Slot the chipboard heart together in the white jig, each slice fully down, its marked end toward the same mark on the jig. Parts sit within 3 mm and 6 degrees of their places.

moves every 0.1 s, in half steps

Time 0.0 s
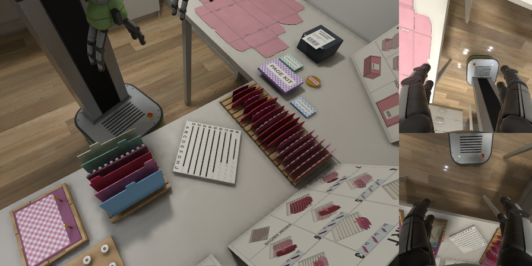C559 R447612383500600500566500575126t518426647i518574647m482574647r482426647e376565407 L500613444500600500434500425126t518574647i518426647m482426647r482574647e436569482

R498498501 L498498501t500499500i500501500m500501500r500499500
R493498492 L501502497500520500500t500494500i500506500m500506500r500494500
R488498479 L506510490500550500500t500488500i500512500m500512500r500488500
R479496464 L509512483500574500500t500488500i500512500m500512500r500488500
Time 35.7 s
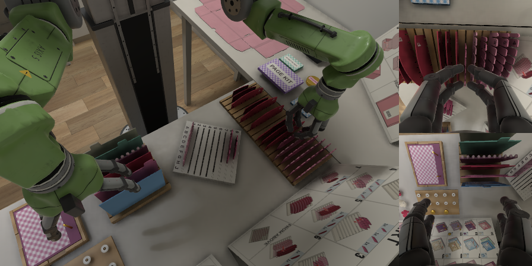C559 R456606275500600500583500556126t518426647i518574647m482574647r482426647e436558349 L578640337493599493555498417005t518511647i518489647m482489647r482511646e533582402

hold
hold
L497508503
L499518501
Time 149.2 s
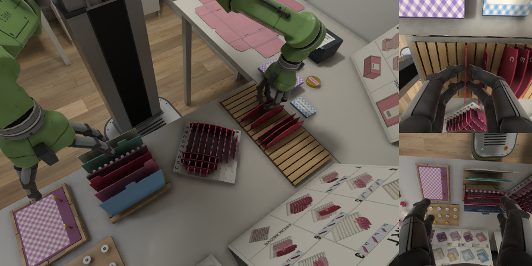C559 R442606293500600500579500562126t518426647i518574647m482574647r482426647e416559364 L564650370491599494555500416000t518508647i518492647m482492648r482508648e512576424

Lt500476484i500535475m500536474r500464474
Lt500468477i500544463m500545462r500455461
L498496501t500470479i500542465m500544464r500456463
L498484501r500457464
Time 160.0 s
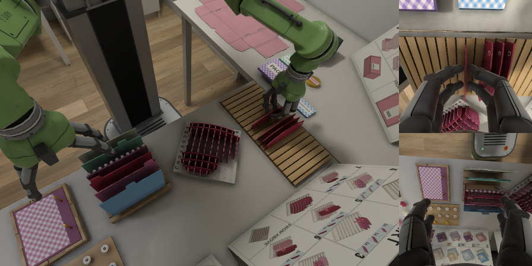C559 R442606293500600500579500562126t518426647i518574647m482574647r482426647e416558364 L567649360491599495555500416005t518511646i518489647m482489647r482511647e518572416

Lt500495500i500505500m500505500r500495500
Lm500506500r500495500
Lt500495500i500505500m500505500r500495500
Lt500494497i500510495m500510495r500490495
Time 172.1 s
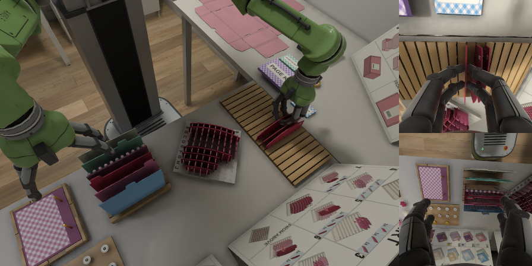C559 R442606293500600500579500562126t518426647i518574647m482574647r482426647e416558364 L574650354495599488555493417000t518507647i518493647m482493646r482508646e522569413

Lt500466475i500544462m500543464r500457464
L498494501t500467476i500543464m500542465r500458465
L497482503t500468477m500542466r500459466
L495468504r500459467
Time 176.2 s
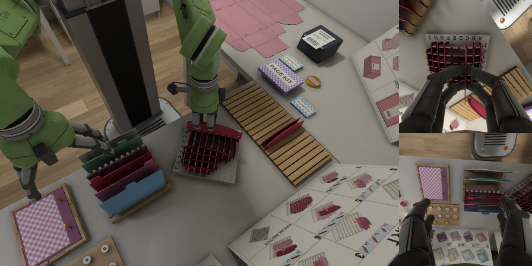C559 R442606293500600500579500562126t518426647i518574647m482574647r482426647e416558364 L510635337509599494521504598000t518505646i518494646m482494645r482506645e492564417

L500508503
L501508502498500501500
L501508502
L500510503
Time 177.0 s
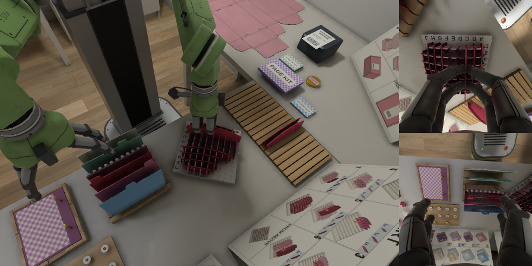C559 R442606293500600500579500562126t518426647i518574647m482574647r482426647e416558364 L511640337508599494521505598000t518505646i518494646m482494645r482506645e492566417

L500510503
L500508503
L501508502
L501510502
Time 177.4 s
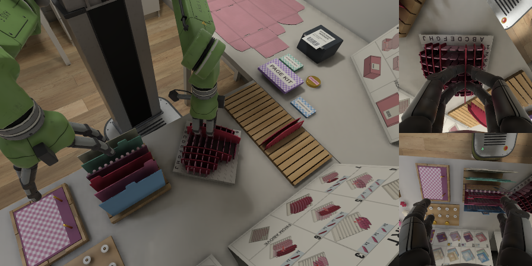C559 R442606293500600500579500562126t518426647i518574647m482574647r482426647e416558364 L511642337508599494521505598000t518505646i518494646m482494645r482506645e492566416

L500510503
L498510501
L498508501
L500508503
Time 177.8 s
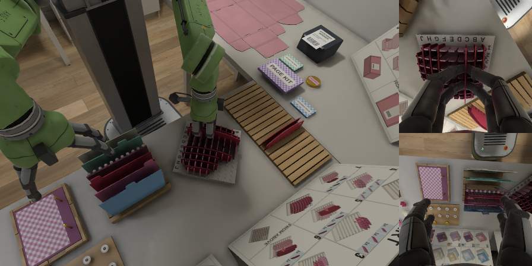C559 R442606293500600500579500562126t518426647i518574647m482574647r482426647e416558364 L511644337508599494521505598000t518505646i518494646m482494645r482506645e492567416

L500510503
L500510503
L500508503m500541468
hold
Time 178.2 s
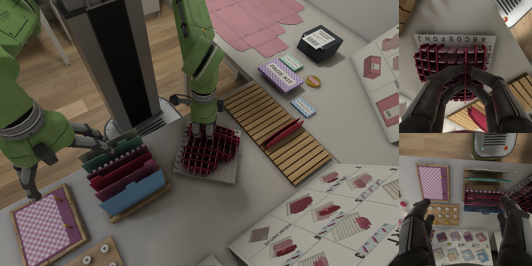C559 R442606293500600500579500562126t518426647i518574647m482574647r482426647e416558364 L511646337508599493521505598000t518505646i518494646m482494645r482506645e492567416

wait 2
Lt500475484i500535475m500533477r500467477
L500498503t500491496i500514494m500513494r500487494
Lt500501500i500500501m500500501r500500501
L498496501t500501500i500499500m500499500r500501500
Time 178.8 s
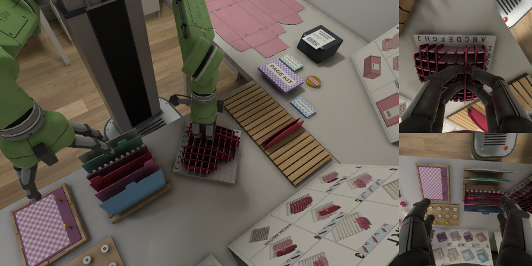C559 R442606293500600500579500562126t518426647i518574647m482574647r482426647e416558364 L511646337508599493521505598000t518507647i518493647m482493646r482507646e492567416

Lt500501499i500499499m500499499r500501499
L500496503t500501499i500498499m500499499r500502499
L500492503t500505499i500494499m500495499r500505499
L500488503t500507500i500493499m500494500r500507500
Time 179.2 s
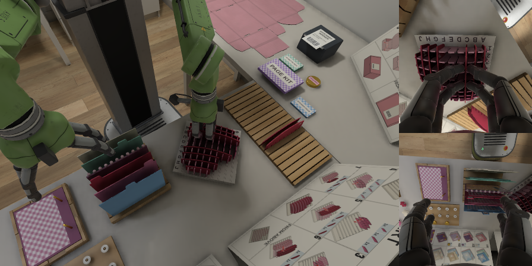C559 R442606293500600500579500562126t518426647i518574647m482574647r482426647e416558364 L511645337508599493521505598005t518511646i518489646m482490645r482510645e492567416

L500484503t500505501i500495500m500494501r500506501
L504482502500502500500t500499501i500501501m500500501r500500502
L517476504500510500500t500496499i500506499m500505499r500496499
L533474508502522499500t500485494i500521491m500521491r500479491
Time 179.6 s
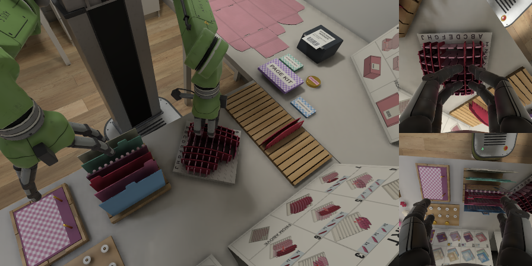C559 R442606293500600500579500562126t518426647i518574647m482574647r482426647e416558364 L513641338508599493526505596006t518511646i518489646m482489646r482512646e492566417

L556478513502540499500t500499500i500501500m500501500r500498500
L568482515502558499500t500493497i500510496m500510496r500489496
L574488516503570497500t500504502i500494503m500495503r500504503
L574490516503578497500r500504502
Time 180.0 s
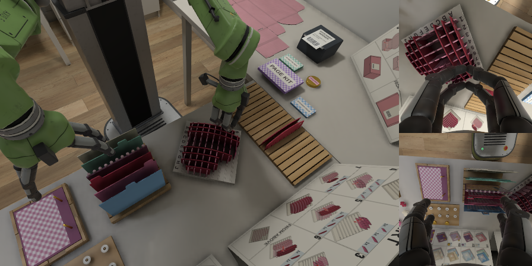C559 R442606293500600500579500562126t518426647i518574647m482574647r482426647e416558364 L528637341505600492566503575000t518508645i518493645m482493645r482507645e496566418

L570492517502580496500
L565494515502580496500
L563496515502580496500
L561496513500578494500
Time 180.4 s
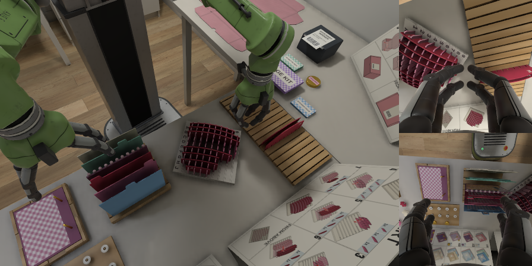C559 R442606293500600500579500562126t518426647i518574647m482574647r482426647e416558364 L542637343502600491597500525006t518511646i518489646m482490647r482511646e502567417

L563498515500578494500
L563500515499580496500
L564502514499580496500
L565504515498580494500
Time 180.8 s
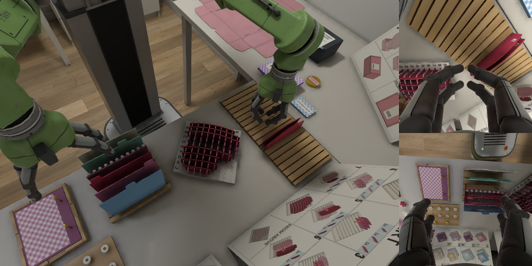C559 R442606293500600500579500562126t518426647i518574647m482574647r482426647e416558364 L554637346499599490596498474006t518511646i518489646m482490647r482511646e509568415

L571506516498580494500
L575508517497578497500
L574510516497568497500
L565516515497554497500
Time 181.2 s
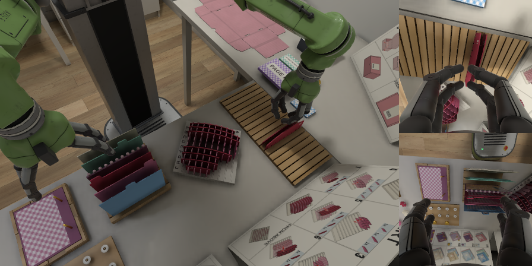C559 R442606293500600500579500562126t518426647i518574647m482574647r482426647e416558364 L572640349494599490564495423006t518511646i518489646m482490647r482511646e520566411

L547522512497534497500
L531524508497516497500
L512516505
L503506503
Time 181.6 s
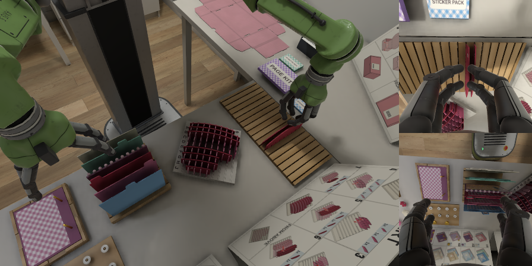C559 R442606293500600500579500562126t518426647i518574647m482574647r482426647e416558364 L578644350494599489554494416006t518511646i518489646m482490647r482511646e526565409

hold
L498502501
hold
hold
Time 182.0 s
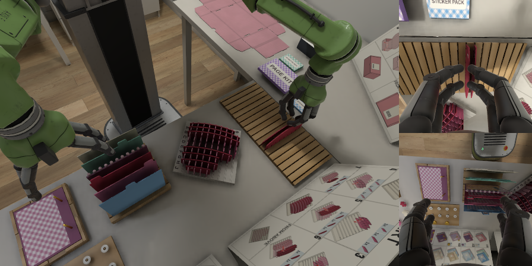C559 R442606293500600500579500562126t518426647i518574647m482574647r482426647e416558364 L578645350494599489554494416006t518511646i518489646m482490647r482511646e526565409

hold
L499504498
L498508494
L499508496
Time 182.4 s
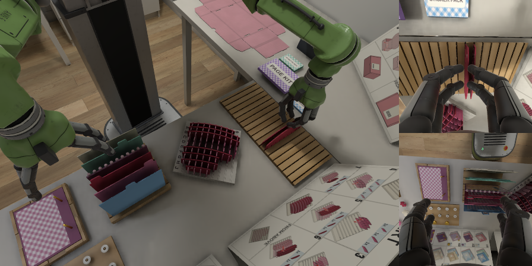C559 R442606293500600500579500562126t518426647i518574647m482574647r482426647e416558364 L578646350494599489554494416006t518511646i518489646m482490647r482511646e527565408

L499506498
L495510504
L492516506
L495512504
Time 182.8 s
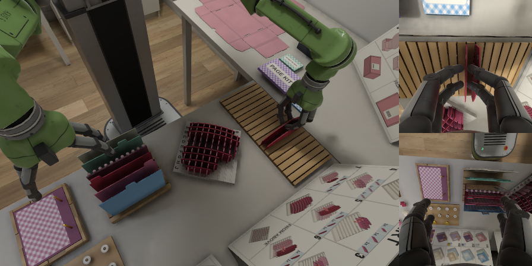C559 R442606293500600500579500562126t518426647i518574647m482574647r482426647e416558364 L577649350494599489554494416006t518511646i518489646m482490647r482511646e527565408

L498506501t500498500i500502500m500503500r500498500
Lt500496500i500504500m500505500r500495500
hold
Lt500496500i500505500m500505500r500495500
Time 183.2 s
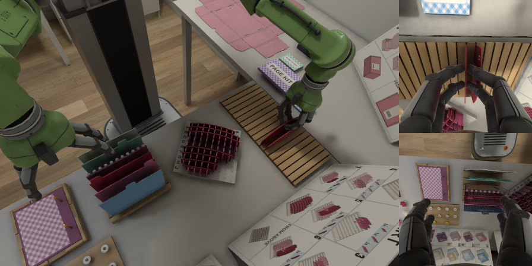C559 R442606293500600500579500562126t518426647i518574647m482574647r482426647e416558364 L577649350494599489554494416001t518508647i518492647m482492647r482508647e527565408

Lt500499500i500501500m500502499r500498499
Lt500487493i500519490m500520489r500481489
Lt500476484i500535475m500536474r500465475
Lt500468477i500543464m500544463r500456464
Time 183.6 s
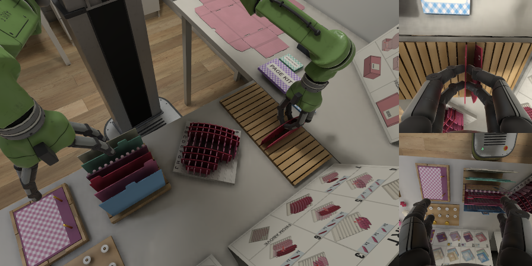C559 R442606293500600500579500562126t518426647i518574647m482574647r482426647e416558364 L577650350494599489554494416000t518506645i518494645m482494646r482506645e527565408

L498494501t500470479
L498482501i500542466r500458466
L497468503
L491454502
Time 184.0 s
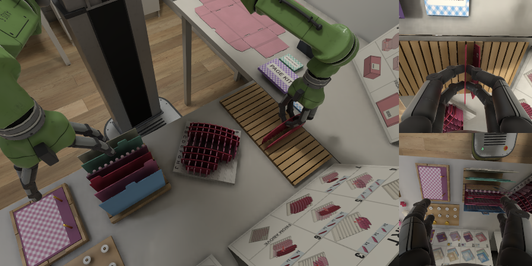C559 R442606293500600500579500562126t518426647i518574647m482574647r482426647e416558364 L577645350495599489554494416000t518505645i518494645m482494646r482506645e526565409

L486442499
L475432492500498500500
L459430485501492502500
L436448481503468503500
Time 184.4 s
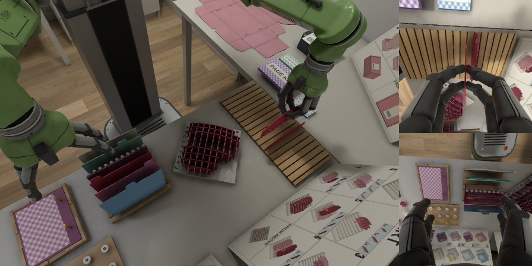C559 R442606293500600500579500562126t518426647i518574647m482574647r482426647e416558364 L570631347496599489559493420000t518505645i518494645m482494646r482506645e521564411

L421470478503444503500
L418488478503428503500
L424492478503422503500
L428496480501420504500
